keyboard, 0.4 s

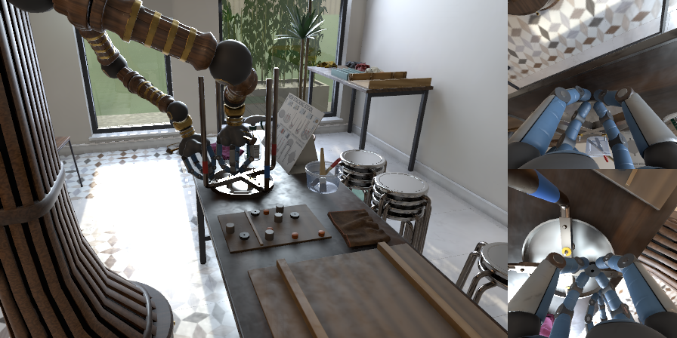R -68 584 1325, 0 100 -1, -100 0 9, 25, tips 0 -22 178, 22 0 178, 0 23 178, -22 0 178. L -188 650 1418, 38 93 -5, -54 27 80, 16, tips 0 18 179, 18 0 179, 0 -18 179, -17 -1 179. Base. Camera 685, 0 40 92, 100 -1 0

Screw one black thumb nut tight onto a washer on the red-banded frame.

R> d17 r4 w55 q26 x15 L> ring 0 1 -1
